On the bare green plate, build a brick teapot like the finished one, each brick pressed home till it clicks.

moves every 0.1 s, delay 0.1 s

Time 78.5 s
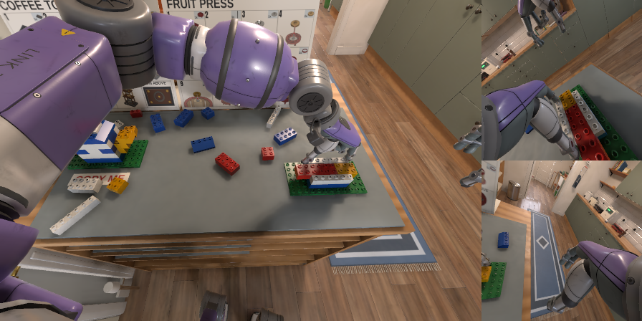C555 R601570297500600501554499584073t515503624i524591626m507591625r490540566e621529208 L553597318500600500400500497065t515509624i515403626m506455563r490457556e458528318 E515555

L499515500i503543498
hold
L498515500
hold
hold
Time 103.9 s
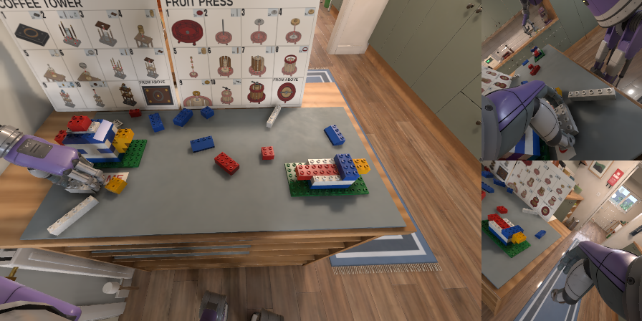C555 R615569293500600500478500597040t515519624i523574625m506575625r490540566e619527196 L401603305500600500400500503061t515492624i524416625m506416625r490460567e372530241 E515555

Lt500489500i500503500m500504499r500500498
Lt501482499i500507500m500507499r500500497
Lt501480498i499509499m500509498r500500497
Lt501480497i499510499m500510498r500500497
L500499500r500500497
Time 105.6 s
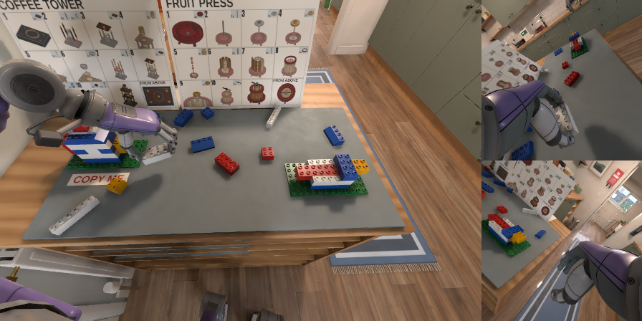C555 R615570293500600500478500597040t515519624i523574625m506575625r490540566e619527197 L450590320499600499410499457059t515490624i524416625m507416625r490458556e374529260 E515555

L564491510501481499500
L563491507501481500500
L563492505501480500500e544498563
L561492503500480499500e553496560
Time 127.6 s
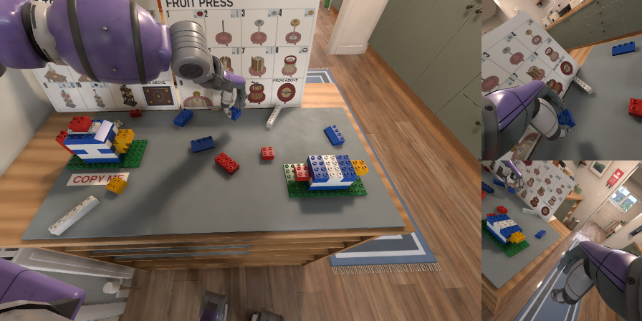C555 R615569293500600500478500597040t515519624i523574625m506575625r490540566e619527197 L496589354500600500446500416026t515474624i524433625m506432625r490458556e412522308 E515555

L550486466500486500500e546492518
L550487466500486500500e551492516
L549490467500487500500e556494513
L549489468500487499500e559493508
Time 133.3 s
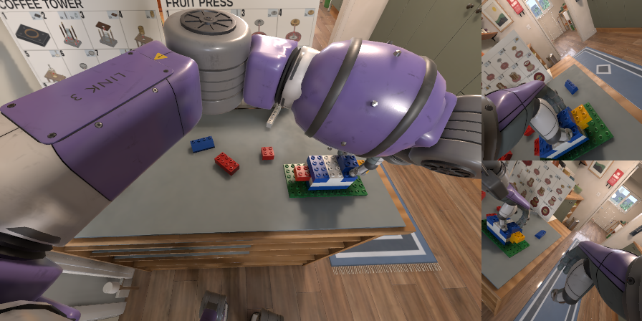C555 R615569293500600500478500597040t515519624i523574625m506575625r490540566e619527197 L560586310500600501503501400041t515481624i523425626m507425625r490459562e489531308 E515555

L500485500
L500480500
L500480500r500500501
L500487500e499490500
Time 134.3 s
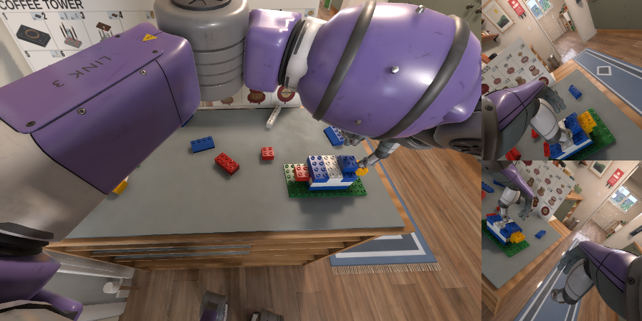C555 R615570293500600500478500597040t515519624i523574625m506575625r490540566e619527197 L560578310500600501503501400041t515481624i523425626m507425625r490460566e489526308 E515555

Lt500523501i495478500m498527471
Lt500526498i494476497m500525456
Li494484496m501513468
Li498491498m501503484
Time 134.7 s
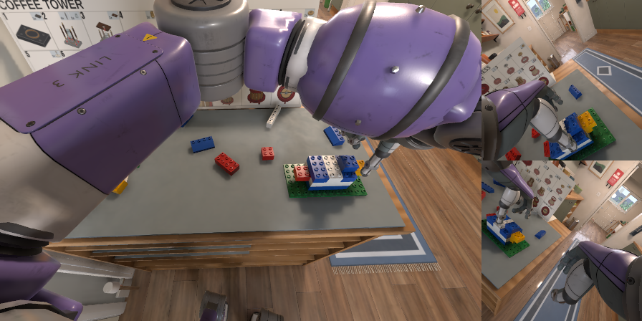C555 R615570293500600500478500597040t515519624i523574625m506575625r490540566e619527197 L560578310500600501503501400060t515503625i519403626m505453595r490460566e489526308 E515555

Li498497499m501500493
hold
hold
R495497501 L496499501500501500500t500494501i499502501
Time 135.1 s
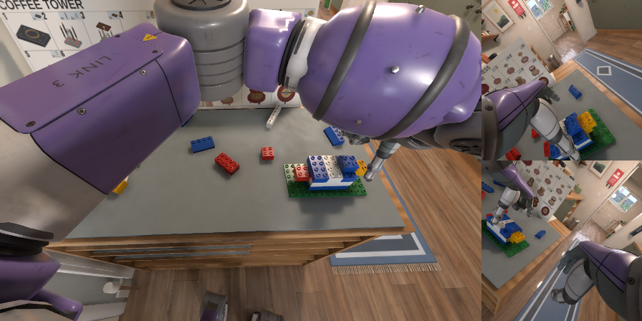C555 R615570293500600500478500597040t515519624i523574625m506575625r490540566e619527197 L560578310500600501503501400072t515512623i516394624m506456576r490460566e489526308 E515555

R488494502 L490499504500503500500t501488501i500508502m500500499
R476493505 L476499510500506500500t500485501i500511502
R468494507 L462499516500510500500t500488500i500512500
R470497506 L451499521500513500500t500488500e439495520
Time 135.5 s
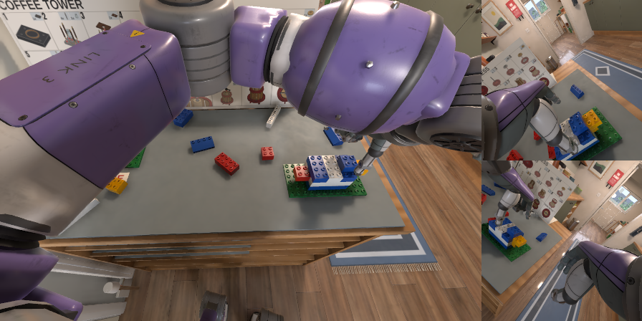C555 R609568294500600500478500597040t515519624i523574625m506575625r490540566e619527198 L554577312500600501498501400055t515500624i515404627m506456574r490460566e482526311 E515555

R479501504 L446500523499514500500t500487500i500503498e430494516
R490506502 L444501523499515500500t500488500i500505499e425497509
R497509501 L443501523500515500500t500496500i500511500e423500501
R500506500 L444501523500515500500t500498500i500512500e422501493
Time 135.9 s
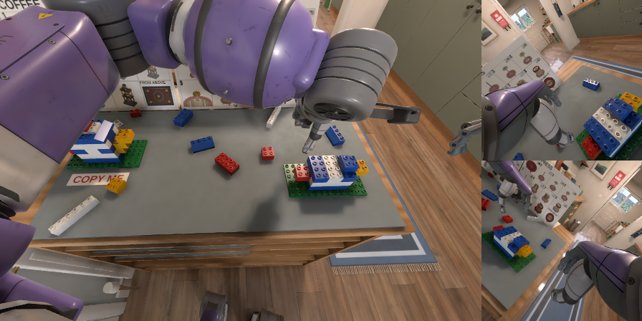C555 R600568296500600500478500598040t515519624i523574625m506575625r490540566e620527200 L532577322500600500477500403036t515485625i515412625m506456574r490460566e453524318 E515555

L443503523499515501500t500498500i500505500e424502485
L444503523500515501500t500498500i500505500e428503477
L444503524500515500500t500501500i500501500e433503470
R500501500 L443505524499515500500t501493499i501510499m500500499r500500499e438503465
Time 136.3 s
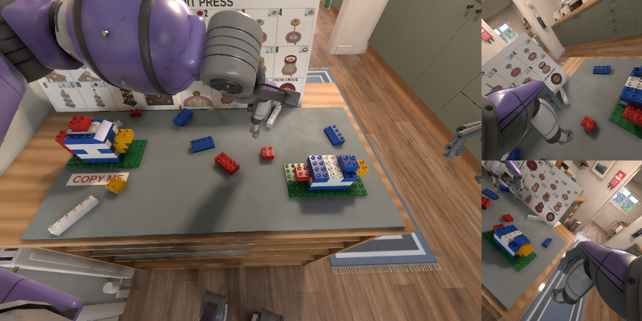C555 R600569296500600500478500597040t515519624i523574625m506575625r490540566e620527200 L507578332500600501455501411028t515482625i515422625m506456574r490460566e420525312 E515555

L443505524500515500500t500499500i500502500m500500501r500501500e447504463
L443505524500515500500t500491499i500509499m500500499r500500499e457503464
L444507523500515500500t499502500i499497500m500500501r500500501
L443507524500515500500
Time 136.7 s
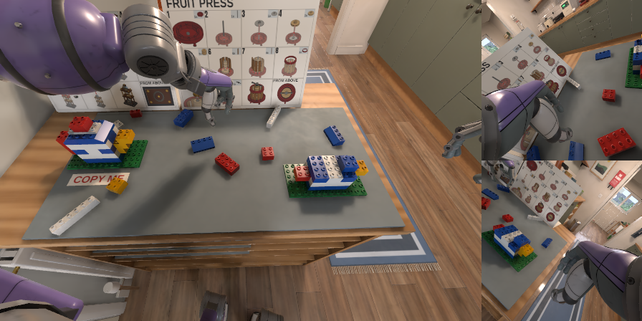C555 R600570296500600500478500597040t515519624i523574625m506575625r490540566e620527200 L483581342500600500436500423021t515479624i515428625m506457574r490460566e396526297 E515555

L445507523500515501500
L444509523500516501500
L445509523500516500500
L443510523500516500500
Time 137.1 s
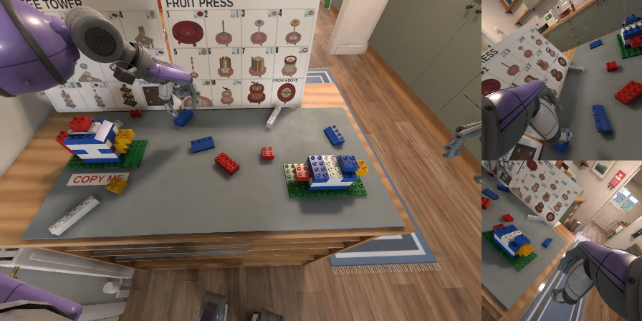C555 R600570296500600500478500597040t515519624i523574625m506575625r490540566e620527200 L458584352500600500420500440025t515481624i515426625m506457575r490460566e387528286 E515555

L445509523501516501500
L446509523501515501500e508502512
L445509523500515501500
L449508522500514501500
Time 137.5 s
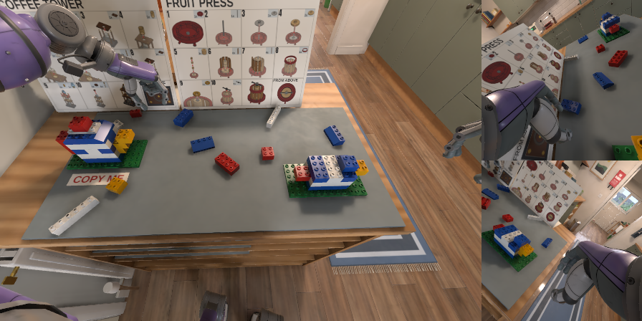C555 R600570296500600500478500597040t515519624i523574625m506575625r490540566e620527200 L433588363500600499409500459025t515481624i515425625m506457575r490460566e388530287 E515555

L456509519500512501500
L469509513501509501500
L482509507501505501500
L490511504500503501500
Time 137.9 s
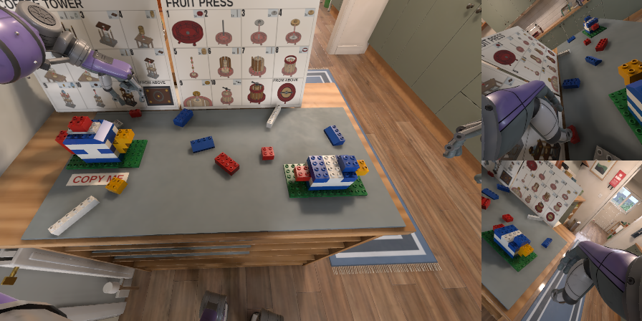C555 R600569296500600500478500597040t515519624i523574625m506575625r490540566e620527200 L414591370501600500403501476025t515481624i515425625m506457575r490460566e397534297 E515555

L497512502
L500508501
hold
hold
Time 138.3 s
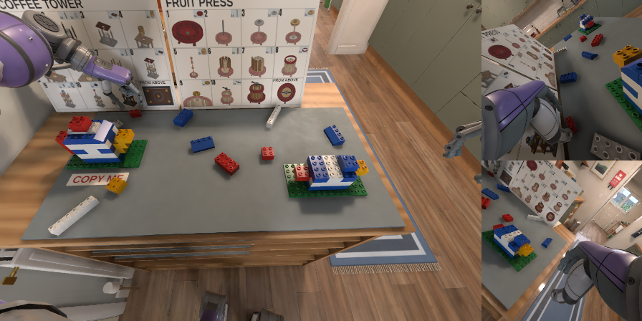C555 R600569296500600500478500597040t515519624i523574625m506575625r490540566e620527200 L412596372500600500402500479025t515481624i515425625m506457575r490460566e401536300 E515555

hold
hold
L499509500
L499517499t500497500i500502500
L500517500t500495500i500504500
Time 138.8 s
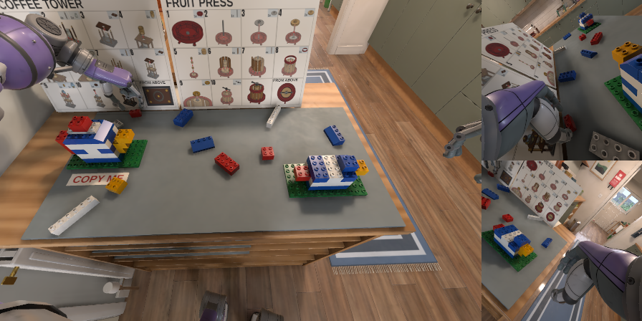C555 R600569296500600500478500597040t515519624i523574625m506575625r490540566e620527200 L412598372500600500402500479025t515481624i515426625m506457575r490460566e401537300 E515555

L500514500
L500508500t500496500i500504500
Lt500497500i500504500
Lt500497500
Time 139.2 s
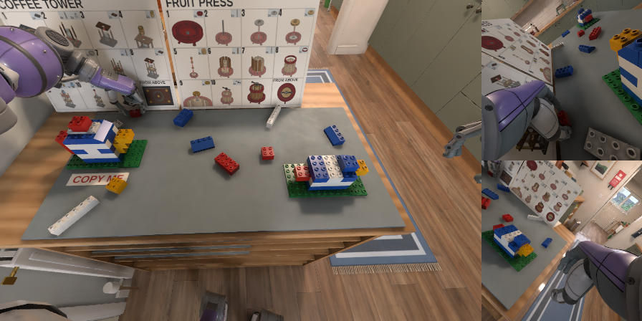C555 R600569296500600500478500597040t515519624i523574625m506575625r490540566e620527200 L411603371500600500402500479018t515476624i515430625m506457575r490460566e403540301 E515555

Lt500499500i500501500
L500500500t501495499i501505499m500500499r500500499
Lt501488497i502512497m500500497r500500497
Lt502482495i503517495
Lm500500497r500500497
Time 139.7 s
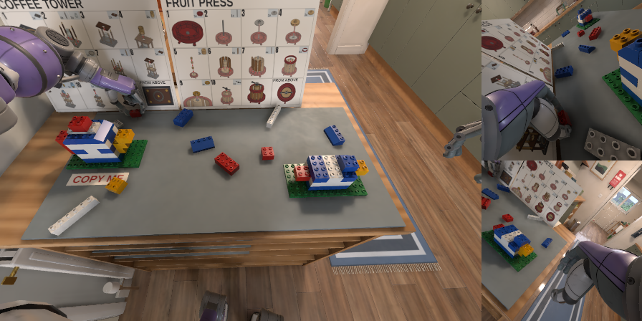C555 R600569296500600500478500597040t515519624i523574625m506575625r490540566e620527200 L412603371500600500402500479015t515474624i516432625m506457573r490460564e403540301 E515555

L500499500i502517495m500500497r500500497
L500493500500499500500m500500497r500500497
L502486499m500500497r500500497
L508486496500497500500m500500497r500500497e484487487
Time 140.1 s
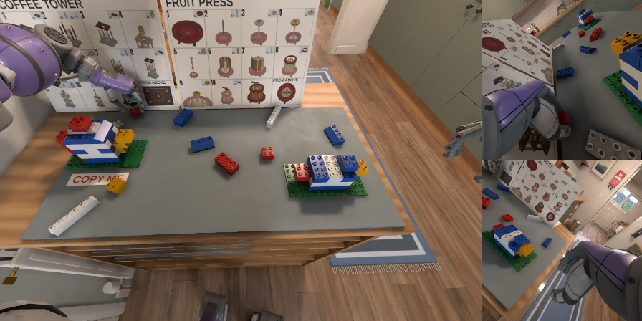C555 R600569296500600500478500597040t515519624i523574625m506575625r490540566e620527200 L412601371500600500402500478014t515473624i516432625m506456569r490460561e402539300 E515555

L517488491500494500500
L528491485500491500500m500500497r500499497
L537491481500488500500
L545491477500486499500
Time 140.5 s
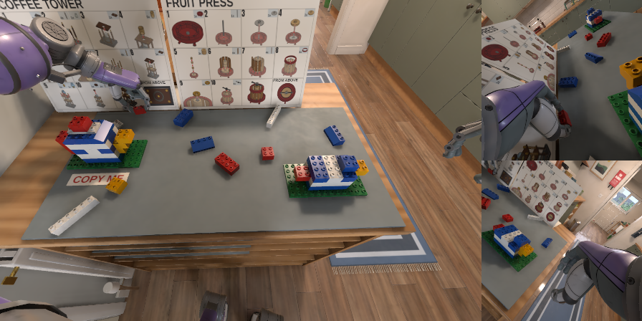C555 R600570296500600500478500597040t515519624i523574625m506575625r490540566e620527200 L421596367499600500405499468014t515473624i516432625m506456566r490459557e393534293 E515555

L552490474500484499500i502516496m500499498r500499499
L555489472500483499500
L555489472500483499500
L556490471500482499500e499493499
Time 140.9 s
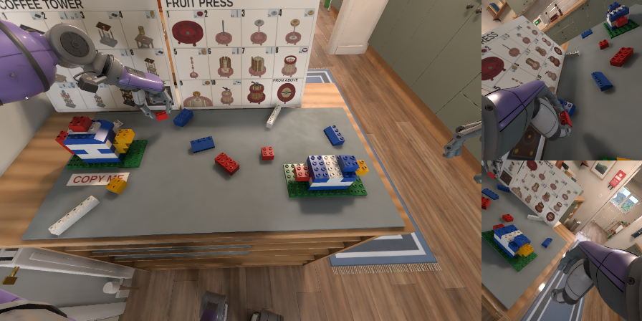C555 R600570296500600500478500597040t515519624i523574625m506575625r490540566e620527200 L443592356499600500416499446012t515472623i516434625m506455563r490458556e385531283 E515555

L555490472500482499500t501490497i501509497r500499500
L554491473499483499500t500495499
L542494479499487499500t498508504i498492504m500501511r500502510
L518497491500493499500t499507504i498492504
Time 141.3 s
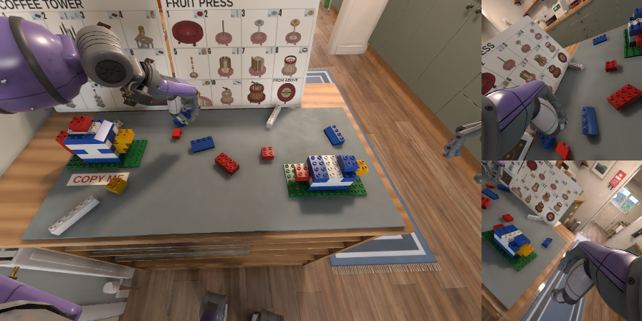C555 R600569296500600500478500597040t515519624i523574625m506575625r490540566e620527200 L466588343500600500432500427000t516458620i518447621m506456563r490457556e386529285 E515555

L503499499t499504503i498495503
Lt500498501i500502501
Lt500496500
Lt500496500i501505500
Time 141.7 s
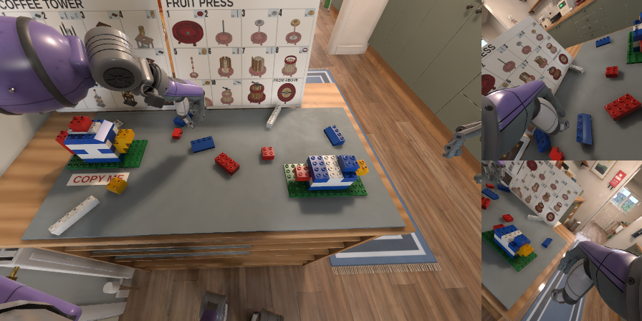C555 R600569296500600500478500597040t515519624i523574625m506575625r490540566e620527200 L469587342500600500435500424000t515463624i516441626m507457574r490460566e388529287 E515555

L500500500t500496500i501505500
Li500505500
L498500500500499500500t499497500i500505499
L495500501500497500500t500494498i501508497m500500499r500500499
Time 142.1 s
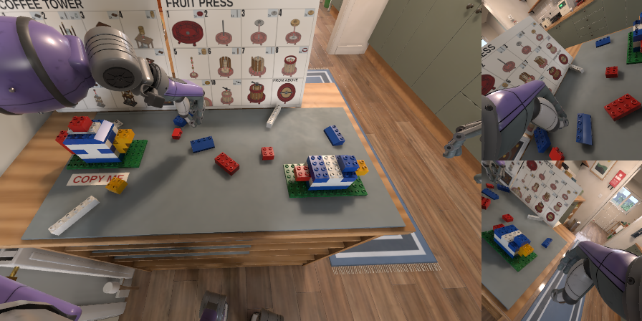C555 R600569296500600500478500597040t515519624i523574625m506575625r490540566e620527200 L469587342500600500435500424000t515459624i516446626m507456574r490460566e388529287 E515555

L487501504500491500500t501486495i502515494m500500497r500500497
L477503507500483500500t501489496i502511496
L467507510500477500500t501496499i501504499m500500497r500500497
L461511511500473500500t501497499i501503499m500500497r500500497
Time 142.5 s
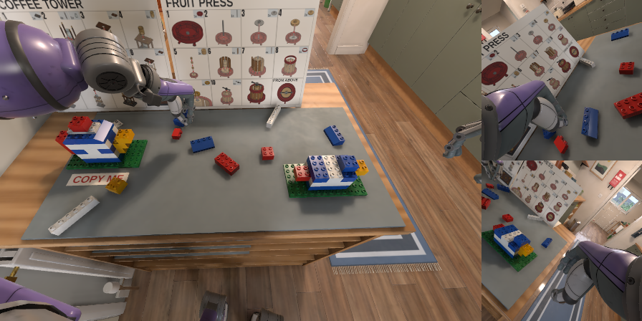C555 R600569296500600500478500597040t515519624i523574625m506575625r490540566e620527200 L461588345500600500450500413000t515458624i517448625m507456571r490460563e386529284 E515555

L463513511500474500500m500500497
L468514509500477500500m500500497r500499498
L479514506500485501500i500503499m500500499
L488515504500492501500r500499500
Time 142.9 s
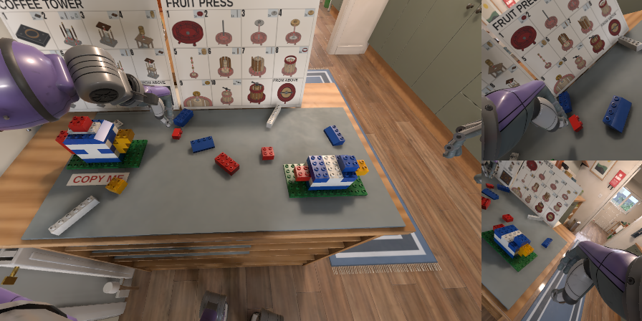C555 R600569296500600500478500597040t515519624i523574625m506575625r490540566e620527200 L446594349501600500484500401000t515459624i517448625m507456568r490459560e383531280 E515555

L495515502500497500500t500497499
L499514500500499500500
L501514499i501503499
L502513500
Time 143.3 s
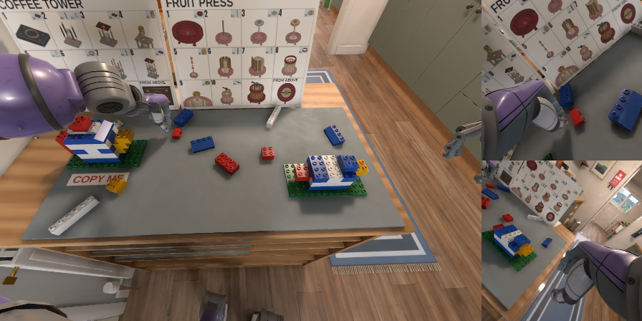C555 R600569296500600500478500597040t515519624i523574625m506575625r490540566e620527200 L444600350500600500489500401000t515459624i517447625m507456568r490458560e383532280 E515555

L502509500
L502506500
L504503500
L506501499
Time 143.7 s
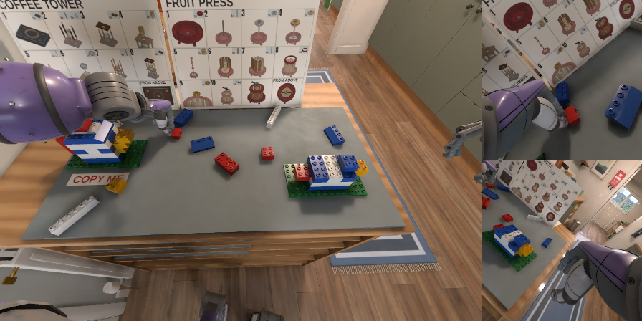C555 R600569296500600500478500597040t515519624i523574625m506575625r490540566e620527200 L445604350500600500489500401000t515459624i517447626m507456568r490458560e384533281 E515555

L508500499
L508500499
L508500499t501493497i501507497m500500501e504498506
L508500499t502486494i502514494m500500499r500500499
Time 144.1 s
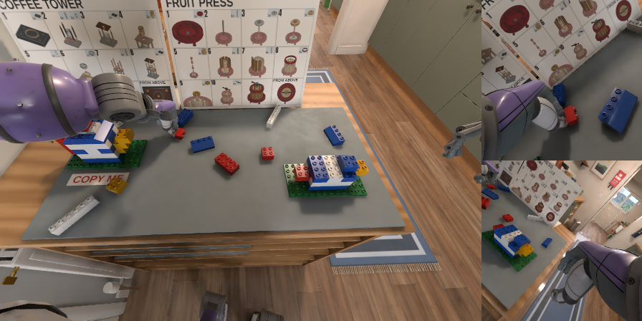C555 R600569296500600500478500597040t515519624i523574625m506575625r490540566e620527200 L448604349500600500489500401000t515459624i517447625m507456568r490458560e385534283 E515555

L505499499t502482492i503518492m500499498r500500498
L501499500t502483493m500500497r500499497
L499493500m500500497
L498486500t503483494m500500497r500499498
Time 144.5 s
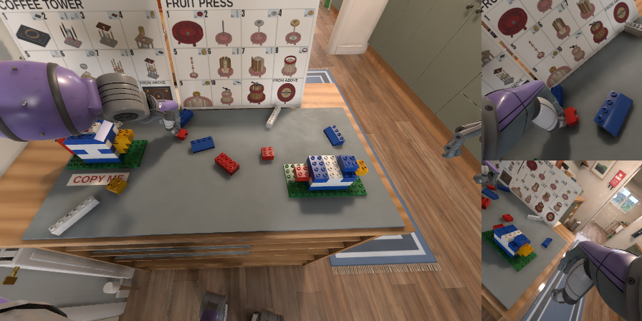C555 R600570296500600500478500597040t515519624i523574625m506575625r490540566e620527200 L450603349500600500489500401000t514457623i517449625m507456566r490458558e386534285 E515555

L499481500t502489496i502512495m500500499r500501500
L502480500t502505500i500495500m500500502r500502504
L505483500t501522501i499479501m500501508r500502508
L507488500t501524501i499476501m500501506r500501508
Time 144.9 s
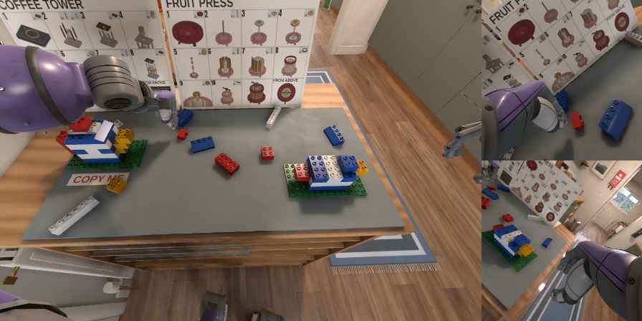C555 R600570296500600500478500597040t515519624i523574625m506575625r490540566e620527200 L450595349500600500489500401000t515460623i517447625m507456565r490459559e385532283 E515555

L506494499i499481500m500500503
Lm500500502
Lm500500504
hold
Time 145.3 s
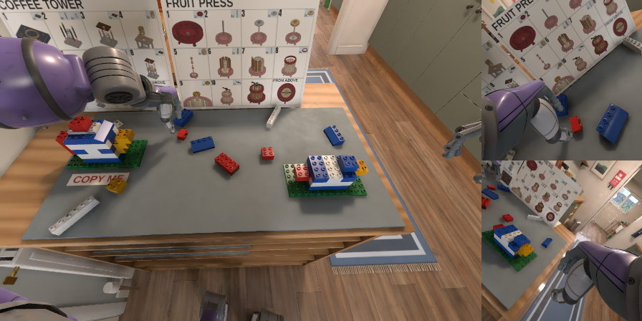C555 R600570296500600500478500597040t515519624i523574625m506575625r490540566e620527200 L452593349500600500489500401027t515482625i515424625m507457571r490460566e386531284 E515555

hold
hold
L501499500500500502500
L502499500501501504500
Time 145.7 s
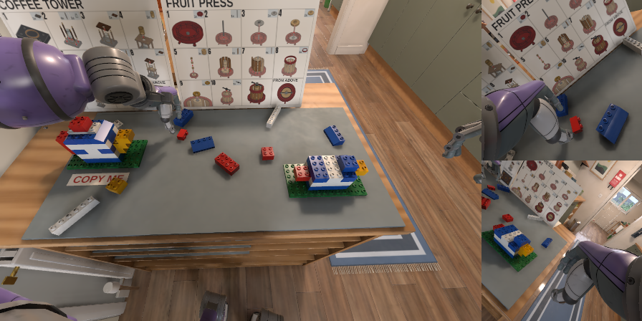C555 R600570296500600500478500597040t515519624i523574625m506575625r490540566e620527200 L452593349500600500489500401027t515483625i515424625m507457574r490460566e386531284 E515555

L505500500502502510500
L507501498502503516500
L510502498502504520500e523499527
L510503498503504523500e528499530
